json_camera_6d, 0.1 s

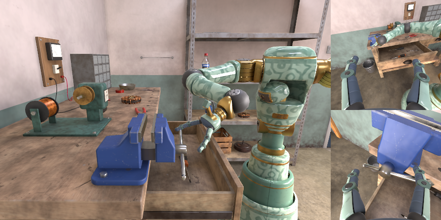R 60 73 498, -80 56 -22, -50 -42 76, 83, tips 0 -50 96, 0 49 97. L 523 -127 496, -97 16 18, 17 -10 98, 83, tips 0 50 96, 0 -49 97. Camera 1162, 0 -96 -27
{"right": {"position": [0.060, 0.073, 0.498], "rotation": [-0.337, -0.713, -0.615, -0.500, -0.418, 0.758], "gripper": 0.083, "thumb": [0.000, -0.050, 0.096], "index": [0.000, 0.049, 0.097]}, "left": {"position": [0.523, -0.127, 0.496], "rotation": [-0.176, -0.982, -0.066, 0.167, -0.095, 0.981], "gripper": 0.083, "thumb": [0.000, 0.050, 0.096], "index": [0.000, -0.049, 0.097]}}

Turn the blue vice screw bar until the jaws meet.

{"right": {"position": [0.060, 0.089, 0.515], "rotation": [-0.337, -0.712, -0.616, -0.500, -0.419, 0.758], "gripper": 0.083, "thumb": [0.000, -0.049, 0.096], "index": [0.000, 0.049, 0.097]}, "left": {"position": [0.523, -0.127, 0.496], "rotation": [-0.175, -0.982, -0.065, 0.166, -0.094, 0.982], "gripper": 0.083, "thumb": [0.000, 0.050, 0.096], "index": [0.000, -0.049, 0.097]}}
